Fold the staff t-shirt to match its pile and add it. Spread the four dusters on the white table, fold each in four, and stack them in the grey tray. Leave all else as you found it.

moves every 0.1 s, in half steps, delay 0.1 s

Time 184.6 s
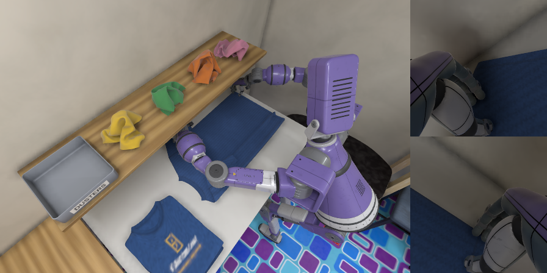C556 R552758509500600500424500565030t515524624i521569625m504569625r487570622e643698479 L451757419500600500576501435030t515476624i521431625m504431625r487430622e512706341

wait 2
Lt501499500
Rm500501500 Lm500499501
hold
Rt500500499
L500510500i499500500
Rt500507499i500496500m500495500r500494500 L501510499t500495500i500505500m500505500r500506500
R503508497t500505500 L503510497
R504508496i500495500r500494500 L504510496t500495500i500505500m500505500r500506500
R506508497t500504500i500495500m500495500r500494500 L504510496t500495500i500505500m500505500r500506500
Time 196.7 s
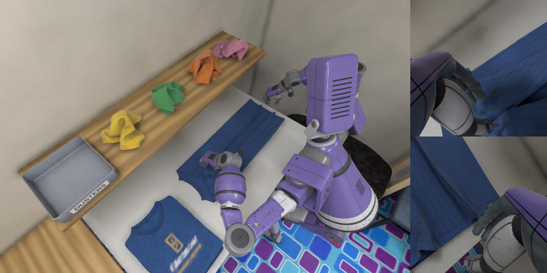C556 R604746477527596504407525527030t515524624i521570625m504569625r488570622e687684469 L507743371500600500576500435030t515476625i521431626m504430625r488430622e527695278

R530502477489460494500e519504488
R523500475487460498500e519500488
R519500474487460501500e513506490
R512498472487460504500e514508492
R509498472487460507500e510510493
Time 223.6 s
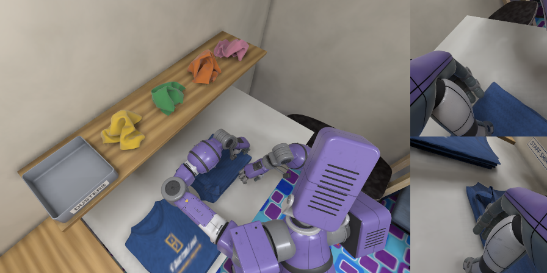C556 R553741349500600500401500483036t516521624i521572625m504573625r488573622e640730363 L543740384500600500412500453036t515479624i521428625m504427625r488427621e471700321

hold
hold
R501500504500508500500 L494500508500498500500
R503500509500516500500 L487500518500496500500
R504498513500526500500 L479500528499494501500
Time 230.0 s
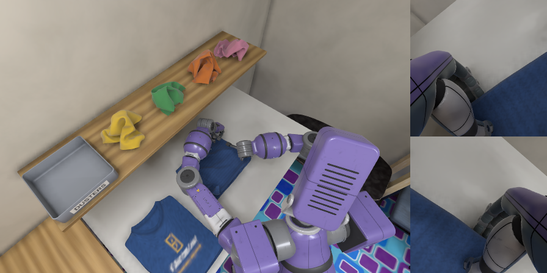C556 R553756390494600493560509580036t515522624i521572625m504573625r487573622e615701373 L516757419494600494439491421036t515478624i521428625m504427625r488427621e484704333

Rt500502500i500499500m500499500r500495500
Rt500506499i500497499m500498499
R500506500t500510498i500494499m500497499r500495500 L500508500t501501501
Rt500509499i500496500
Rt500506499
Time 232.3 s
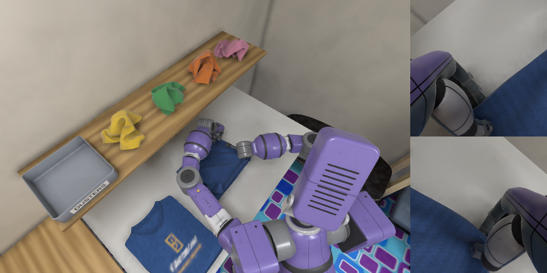C556 R552757390494600493559509580003t516542620i516560624m504560624r487559622e615702373 L516757419494600493439491421023t514478625i521440626m504439626r487441622e484704333

Rt504531482i504477490m501488495r500497500 L497510500t501498500i500508499m500506500r500506500
Ri504476490 Li500509498m500507499r501506500
Rr500497499 Li500509498m500507499r501507499
Rt503532482m501487495 Lm500507499
R499506501i498476489 Li500503499m500507499
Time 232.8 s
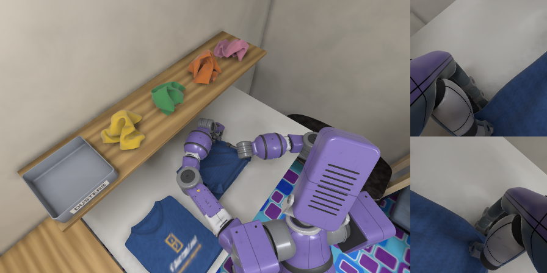C556 R553757390494600493560509580003t518542621i522560625m504559624r487558622e615702373 L516757419494600494439491421018t514480625i521447626m504447626r487449622e484704333

Rr501497499 Lt501485497i499507497m500503498r500502500
R499508501t503533481i499475489m501487494r501496499 Lt503468491i498516493m501507495
Lt505454481i497524488m501510493
Lt506456479i497523487m501511493
L499510501t506459480i498525486m501512494
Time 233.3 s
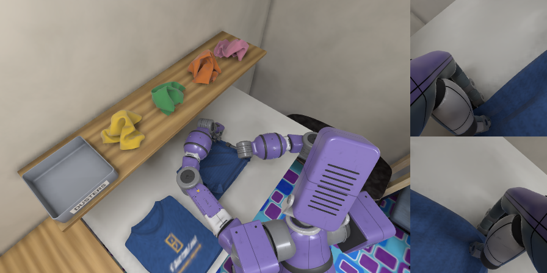C556 R552757390494600493559509580003t517542621i519560625m504559625r487556622e615702373 L516757418494600493439491421003t515470623i520452625m504452624r487452622e484704333

Lt506459479i497525485
Lt506458479m501514493
hold
hold
Lt506458478m501514492
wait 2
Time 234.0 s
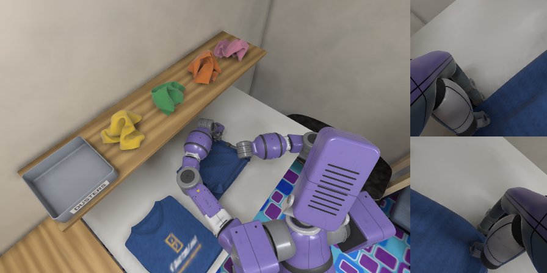C556 R552757390494600493559509580003t517542621i519560625m504559625r488556622e615701373 L516757419494600494439491421001t515468623i521452625m505452625r487452622e484704333

L497510500
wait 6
R501502499500500497500 L497504500
R501496499502498496500e496482501 L497498500501500499500
R504486499504498496500i501474488m500487494e496474501 L496490498503500497500
R504478499504498496500t504534480e496466501 L497480497504498496500
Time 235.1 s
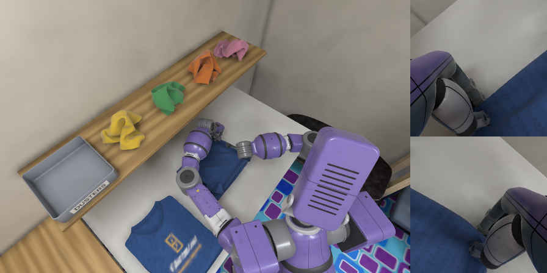C556 R553756390496600494559508581002t517542621i519560625m504558625r488555622e615700373 L516756419495600494439492421001t515468623i521452625m504452625r487452622e484704333

R504474496504498496500e499466501 L499474496504496496500t506458478
R503472497504496496500r500498500e499466501 L500472494504496496500
R504472496504494496500m502487494e497466500 L500472494504496496500
R504474496504494496500e503466500 L502474493504494496500
R503478497504494496500e499466499 L500478494504494496500
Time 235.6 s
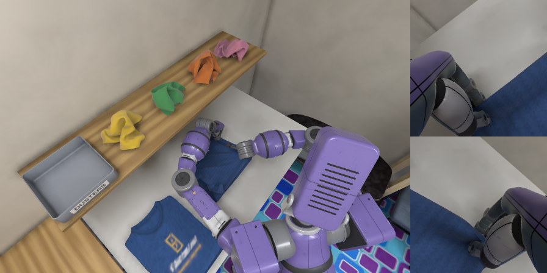C556 R554749389499600498556502583002t518542622i521560625m504558625r487554622e614692374 L516750417498600498441497419001t515468623i521451625m504452626r487452622e480702330

R504484499503496497500r500498499e499474499 L502484496503496497500
R503490500
hold
R500500500i498473488
hold
hold
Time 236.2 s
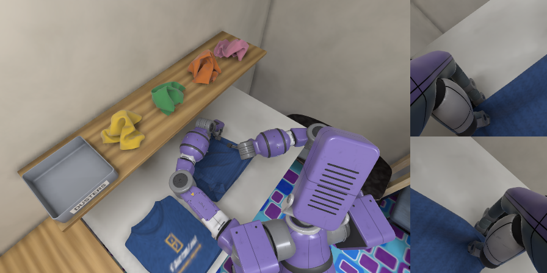C556 R554747389501600500554500584002t519542622i521560626m505558625r487554622e614686374 L517747417500600500443500418001t515468623i521451625m504452626r487452622e478701328

Rt502535480
hold
R500498500t502535479m500486493r500498500 L499498499
R503492497504496499500t502535479i497472487 L500492494504496499500
R507484496507494496500e500472497 L499484487507494496500
R511474495511490495500e500452494 L501474477511490495500
R514464492516486493500 L499464473514486492500
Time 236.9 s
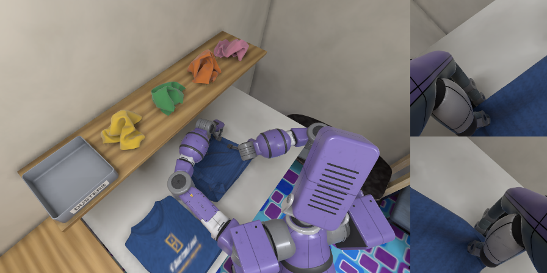C556 R555745389502600502552497585002t519542622i521561626m505557625r487553622e614684373 L517745416501600502445502417001t515468623i521451625m504452626r487452622e476701326

R517460492516484493500e506440489 L499460470516486490500
R516458493516486490500e505440487 L499458470516486490500
R513456496516486490500e505448487 L499456470516486490500
R511458495514484492500e506452486 L501456472516486490500
R510456499516484493500e506440480 L501456475517486492500
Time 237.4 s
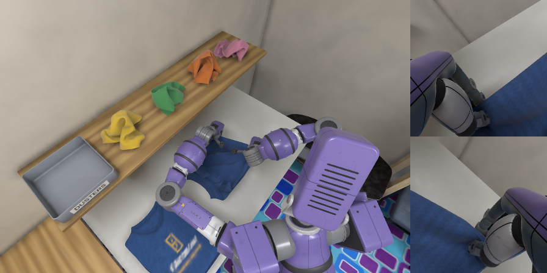C556 R559735388507598517540482590001t519543622i520561626m505557625r487553622e616671371 L517735409507598516456518412001t515468623i521451625m504452626r487452622e466699315

R510454499517484495500e509446480 L501456475516486493500
R507452499517484495500 L499454473514486495500
R507450502516484496500 L499450476516486496500
R507450502516484496500 L499450476516484496500
R508448500517484498500 L499450476516484496500
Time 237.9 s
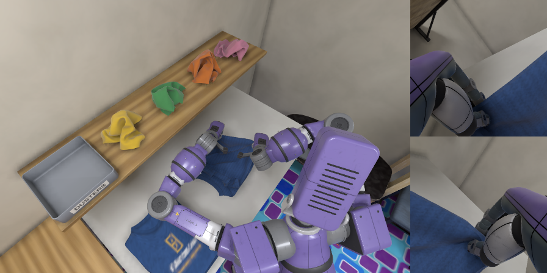C556 R561723388508595532525467591001t520543622i520561626m505557625r487553622e619659367 L517723403510594532469533411001t514468623i521451625m504451626r487452622e461697306

R507450499517486498500r500499499 L499450476516486496500
R507448502517486498500 L501448477517486495500
R506446503517484498500 L499448479516486496500
R506446503516484496500 L501448480516486496500e493486484
R506446500516484496500 L502448482516486496500
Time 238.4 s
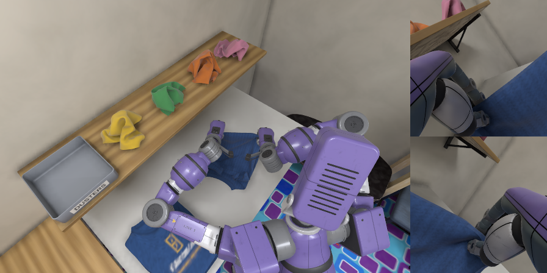C556 R563709389505588546511453588001t520544622i520561626m505557625r487552621e625652363 L517709397508588546482547414001t514468623i521451625m504451626r487452622e458696300

R506448500514486498500 L500448483513486496500
R504448502513488499500e534492492 L499448484511488497500
R504448504511492500500e533504499 L500448486511490500500
R504446504511492500500e530502497 L502446487511490500500
R503446503510492502500e528502498 L502446487508492500500
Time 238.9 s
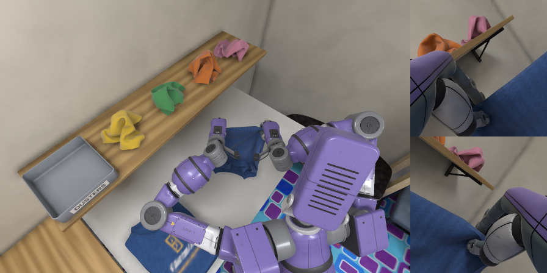C556 R564695390500582557500443582001t520544622i520562626m505557625r487552621e633648360 L517696393505582557493557418001t514467623i521451625m504451626r487451622e458693298

R503446503510492502500e527508502 L500446486508492500500
R503448503510494502500e523512503 L499448487508492500500
R503448506510494502500e523504498 L500448489510490502500
R501448504510494502500e520504498 L502448490508490500500
R501444504511492500500e520508501 L503444489510492499500
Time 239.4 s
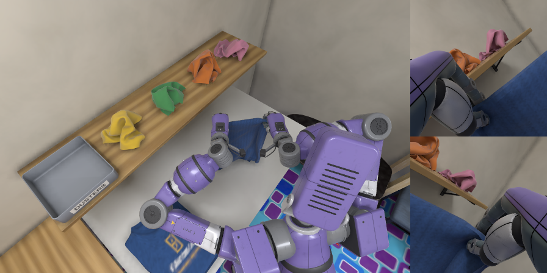C556 R564682391495577563495436577000t521544622i520562627m505557625r487552621e640650360 L517682390500577564499564423001t514467623i521451625m504451627r487451622e458688300

R501446504510492499500e518514505 L500446489510492499500
R500444506510492502500e518514505 L500446489510490502500
R500446506510494502500e516504499 L500446492510490502500
R501446504510494502500e513504499 L502446493508492500500
R500446503510492502500e511510503 L502446493510492499500
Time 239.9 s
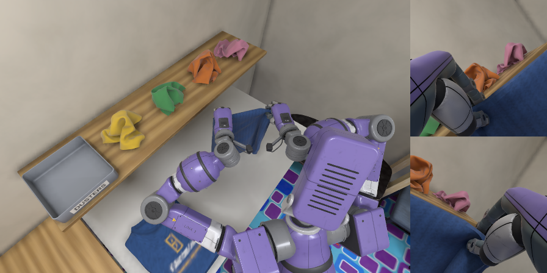C556 R564667392491572569491430571000t521544622i520562627m505557625r487552621e644652360 L517667388494571570505570429001t514467623i521451625m504451627r487451623e460682303

R498456504508494500500e507514507 L500456494508492500500
R498468504507496502500e506510506 L500468497506494500500
R499484501 L500482500
hold
hold
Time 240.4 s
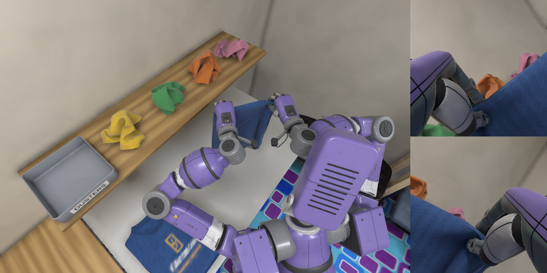C556 R563657393487567573488426566000t521545621i520562627m505557625r487552621e646654361 L517657387491567574509574434001t513467623i521451625m504451627r487451623e462678306

hold
hold
hold
hold
hold
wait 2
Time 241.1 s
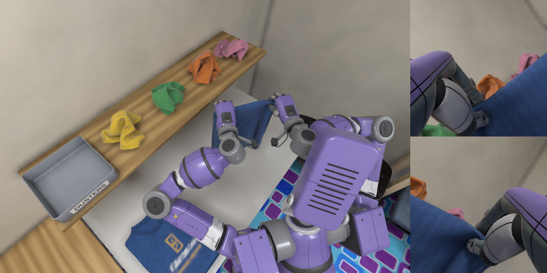C556 R563657393487567573488426566000t521545621i520562627m505557625r487552621e646654361 L517657387491567574509574434001t513467623i521451625m504451627r487451623e462678306

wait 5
B500500502
B498499509
B495499519
R501498499 L500498497 B492498529
B490498539
B488497547
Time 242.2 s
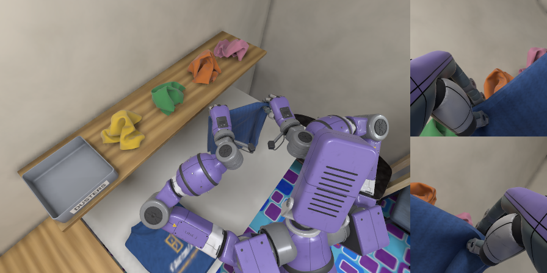C556 R557657390482567572484426565000t521545621i520562627m505557625r487552621e642654362 L511657381486567573513574434001t513467623i521451625m504451627r487451623e461678298

B485496555
B483495562
B481495570
B481495574
B479494579
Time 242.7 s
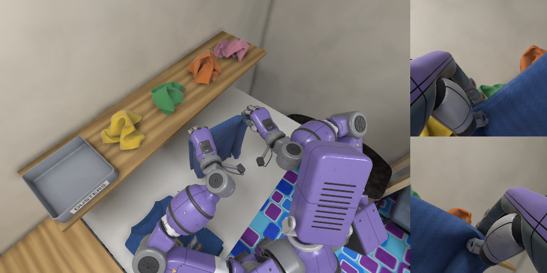C556 R535657374467567567471426560000t521545621i520562627m505557625r487552621e625654365 L492657355471567568527574439001t513467623i521451625m504451627r487451623e461678266

B478493584
B478493584
Ri500470486 B478494585
B478494585
B478494583
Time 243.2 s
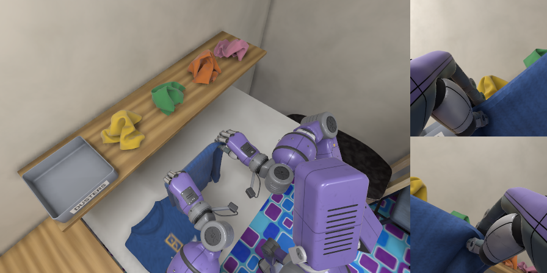C556 R510657344449567554454426549000t522545621i520562627m505557625r487552621e599654363 L475657314452567557544574449001t512467623i521452625m504451627r487451623e472678220

B479494579
B480494576
Rm500487494r500499500 B481495572
B483495566
B485496557
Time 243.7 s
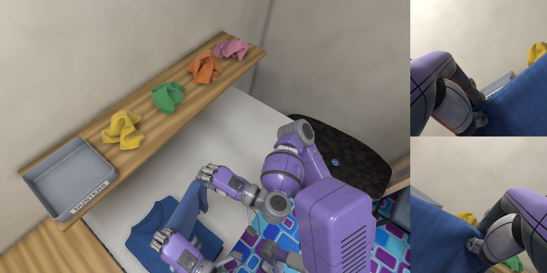C556 R497657312436567538442426534000t522545621i519561626m504556625r487551621e577654354 L471657273438567541556574463001t512467623i521452625m504451627r487451623e494678181

Rt499533480i500470486 B488497548
B489497541
Rm501487494 B492498531
B494499521
Ri499469486r500499500 B497500511
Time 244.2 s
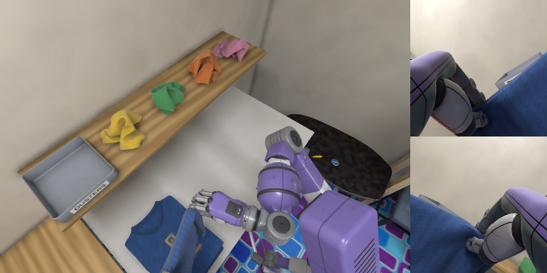C556 R494657293431567528438426525000t523545622i520562627m504556625r487551621e565654346 L474657251433567532561574472001t512467623i521452625m504451627r487451623e513678162

Rt499533479
hold
Rm501487493
Rt498534479
Rm502487493
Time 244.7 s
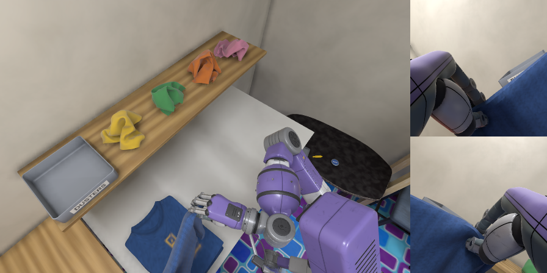C556 R493657292431567527438426524000t523545622i521561627m502555625r487550621e564654345 L474657249432567531561574473001t512467623i521452625m504451627r487451623e515678160

hold
Ri498469485r500499500
hold
hold
hold
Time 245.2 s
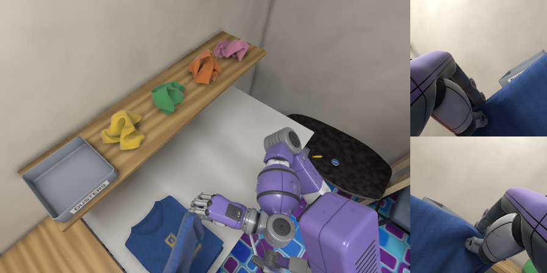C556 R493657292431567527438426524000t524545622i522561627m505555625r487549621e564654345 L474657249432567531561574473001t512467623i521452625m504451627r487451623e515678160

hold
hold
hold
hold
hold
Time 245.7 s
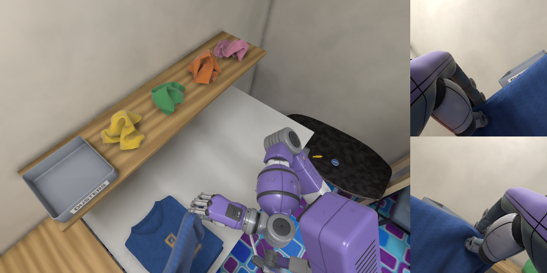C556 R493657292431567527438426524000t524545622i522561627m505555625r487549621e564654345 L474657249432567531561574473001t512467623i521452625m504451627r487451623e515678160

hold
hold
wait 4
R491500508 L487500510500502500500
R478500518501502501500 L471500522501504501500
R464502532501504501500 L450502537501506504500
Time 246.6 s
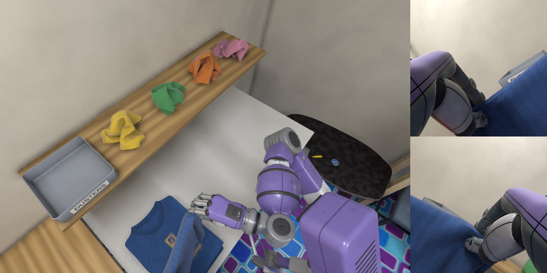C556 R493657292431567527438426524000t524545622i522561627m505555625r487549621e564654345 L473657250432567531561574473001t512467623i521452625m504451627r487451623e515678160

R454502538501504504500 L438502545501506504500
R449502543501504504500e494532517 L431502549501508504500
R449502545501504504500e491538517 L431502552501508504500
R451502544501504504500e494532514 L432502551504508504500
R451502544503504506500e498524513 L432502551504508504500e482506542
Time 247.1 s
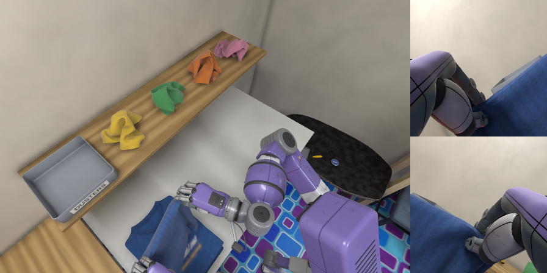C556 R481657302430565530440424525000t524545622i522561627m505555625r487549621e562660348 L458657261433565536557576469001t512467623i521452625m504451627r487451623e509681169

R449502543e500516508 L434502549503508506500e485504545
R449502543501504504500e498516507 L434502552503508506500e483504549
R447504545501504507500e496518504 L432504556503506506500e484506556
R445506547501506507500e491520503 L429504559504506507500
R444508551503506506500e491520503 L429506559506506506500
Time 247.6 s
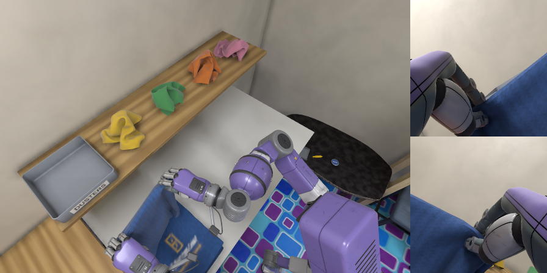C556 R468658314429562534444421526000t524545622i522561627m505555625r487549621e561665350 L441658275433562542552579467001t512467623i521452625m504451627r487451623e505682182

R442510549503506506500e487520498 L428510560506506506500
R445512547503506506500e487516495 L432512556503506506500
R449516543503504506500e487516495 L439516549503504506500
R457524536503504506500e489518497 L449524540504504504500
R465534530 L460534533504502504500
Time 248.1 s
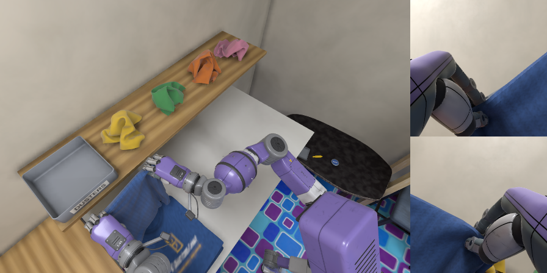C556 R453661326428558539449419527000t524545622i522561627m505555625r487549621e558670349 L423661290433558547547581467001t512467623i521452625m504450627r487451623e502682200

R481544515 L478542518
R500546500 L500546500500500500500
R526542478499500499500 L523542478497500497500
R542538463497500497500 L541538464497500497500
R546536459496500496500e507504507 L546536462497500497500
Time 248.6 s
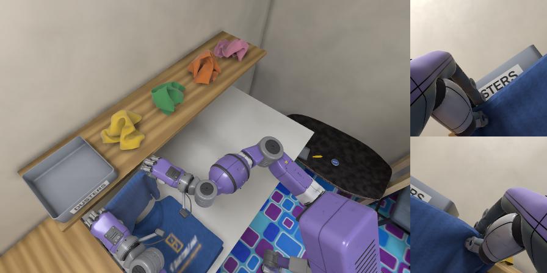C556 R451671329428557540450418527000t524545622i522561627m505555625r487549621e557676350 L420671293433557548547582467001t512467623i521452625m504450627r487451623e502689202

R541538464497500494500e507504507 L542538463497500494500
R539540468497500494500e504504504 L539540466496500493500
R536542471497500494500 L538540470
R535538470497500494500 L538540470496500496500
R535540470497498494500 L535542470496500496500e512516455
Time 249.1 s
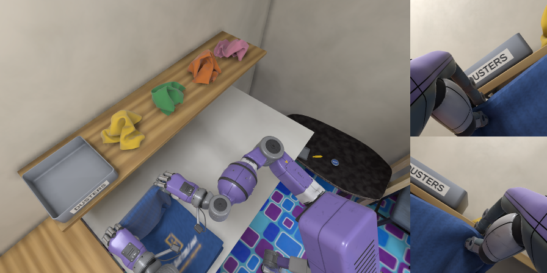C556 R462682319430561538447421529000t524545622i522561627m505555625r487549621e558678352 L431681284435561546549579465001t512467623i521452625m504451627r487451623e503697188

R535542470497498494500 L533542471497500494500
R533542471497500494500 L533542471497502494500
R533546471497500494500 L533544471497500494500
R533544471497498494500 L533542471496500496500
R530542474497498494500 L530544474496500496500
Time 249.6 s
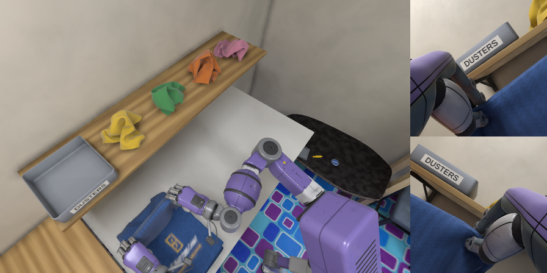C556 R471693312433565535443424530000t524545622i522561627m505555625r487549621e557681352 L440692276438564545553576463001t512467623i521452625m504451627r487451623e506703177

R530544474497500494500e490510493 L530546474496500496500
R530546474497500494500 L530546474497500494500
R527542477 L527544477497500494500
R523538481499498496500 L522538482496500496500
R514528486 L516526488497500497500e509502480
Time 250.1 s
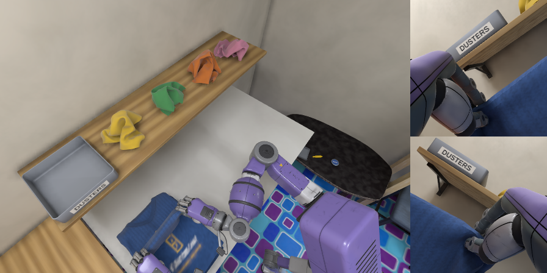C556 R478704305435568533439427531000t524545622i522561627m505555625r487549621e555686351 L448704269440568543556573461001t512467623i521452625m504451627r487451623e511708168

R507514493 L509514492
R503504497499500499500
hold
hold
hold
